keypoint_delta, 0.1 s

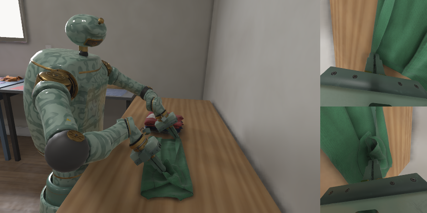R 28 461 669, 65 75 -4, 75 -66 -7, 3. L 107 469 972, 58 81 -5, -81 59 5, 4. Base. Camera 501, 1 30 95, 100 -5 0

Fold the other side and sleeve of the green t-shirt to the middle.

R498503500505495499498501500 L499501501505496499498501499 B500500500
